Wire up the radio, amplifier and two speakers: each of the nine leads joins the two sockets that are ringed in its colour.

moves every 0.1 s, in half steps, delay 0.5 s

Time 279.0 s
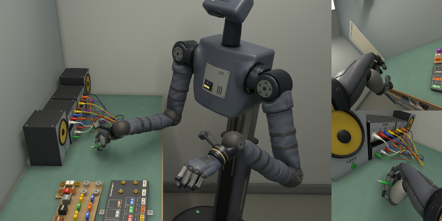C529 R422719559456590495474492596001t517535606i520557607m506545563r490543556l478542551e512693591 L514664429456582463563557552010t518470606i518435608m507457574r490460566l479461559e615685474

R462518502
hold
R500500500t503513493i502487493
Rt503508496i501491496r500501499
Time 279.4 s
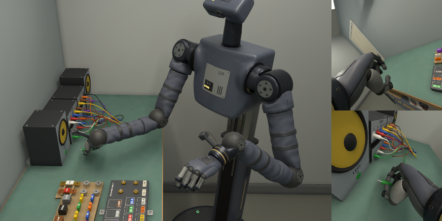C529 R408723556459590510504491599001t517535606i520557607m506545563r490543556l478542551e495685572 L515664428456582464563557552010t518470606i518435608m507457574r490460566l479461559e615685474

Rt502506497i501494497
hold
hold
R490500500500498502500
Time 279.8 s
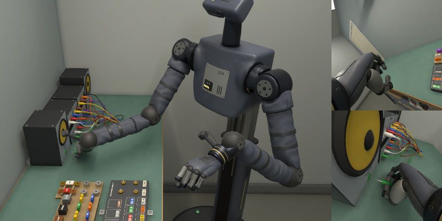C529 R401726556459591510505492600001t518535606i519556607m506545563r490543556l478542551e487680569 L515664429456582464563557552010t518470606i518435608m507457574r490460566l479461559e615685474

R477500499
R473498500500496502500
R475500499
R482500502500498500500
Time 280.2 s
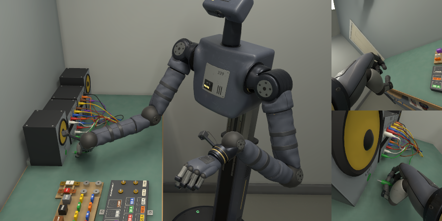C529 R401726556459591509504492600001t519535606i519557608m506545563r490544555l478542551e487680570 L514664429456582464563557552010t518470606i518435608m507457574r490460566l479461559e615685474

R488498501
R492498500
R494500499
hold
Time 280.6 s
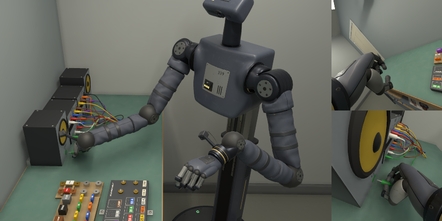C529 R396726556457590509502491600001t519535606i519557608m506545563r490544555l478542551e484678569 L514664429456582464563557552010t518470606i518435608m507457574r490460566l479461559e615685474

hold
hold
R492498500t501510495i502490493r500499501
R484498499t501512494i503488492
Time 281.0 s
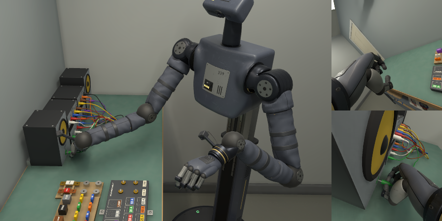C529 R394726556457590508502492600001t519535606i519557608m506545563r490544555l478542551e482676568 L515664429456582464563557552010t518470606i518435608m507457574r490460566l479461559e615685474

R478498501t501514493i503486491
R478498501t502516491i503484489
R477498499t503519489i504482487r500500499
R473498500t505521487i505479485
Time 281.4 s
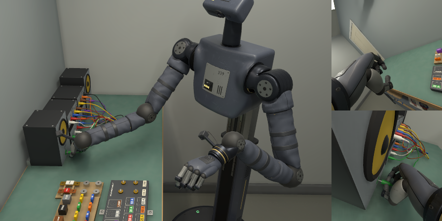C529 R393726556457590508502492600001t519535605i519557608m506545563r490544555l478542551e482676568 L515664429456582464563557552010t518470606i518435608m507457574r490460566l479461559e615685474

R475498499t505524485i505477482
R475496499t505526482i506475480
hold
R476498501
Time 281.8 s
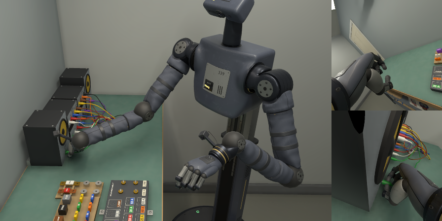C529 R390726556458590509502491600000t517535605i519557607m506545563r490543556l478542551e478673567 L515663429455582464563558552010t518470606i518435608m507457574r490460566l479461559e615685474

hold
hold
R492498502t506519488i505479486
R502500502t502507497i502492496
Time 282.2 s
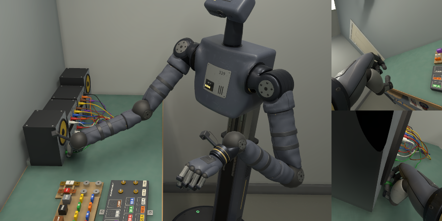C529 R389726556458590509502491600000t515536604i518557608m506545563r490543556l478542551e476671566 L515663429455582464563558552010t518470606i518435608m507457574r490460566l479461559e615685474

R504502501500500498500t500499500i500501500
R506498499t499498500i500502500
R518480498t499496501i499503500
R536462498t499496500i499503499
R562448503t501496500i499505499m500499505r500500503l500499504
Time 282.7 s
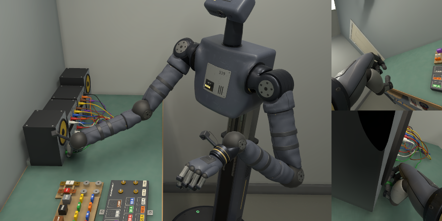C529 R389726556457590509502492600000t515537605i518557608m506545563r490543556l478542551e477672566 L515664429455582464563558552010t518470606i518435608m507457574r490460566l479461559e615685474

R586440512t502497500m500499506r500499503l500499503
R591436536498500500500t503498501i500502500m500500506r500498507l501498505
R589436561496498501500m500500506r500499503l500500503
R584438576494498499500m500500505r500500502l500500503e558538571
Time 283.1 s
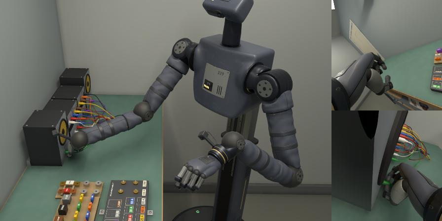C529 R391724556458590508502492600003t514534605i518560608m506545563r490543556l478542551e479674567 L514664428456582464563557552010t518470606i518435608m507457574r490460566l479461559e615685474

R583438580494500499500r500500502l500500503e553530566
R580438577496500499500m500500502l500500502e565524537
R577440573496500499500e572518509
R566452560r500500502l501500501e561510497
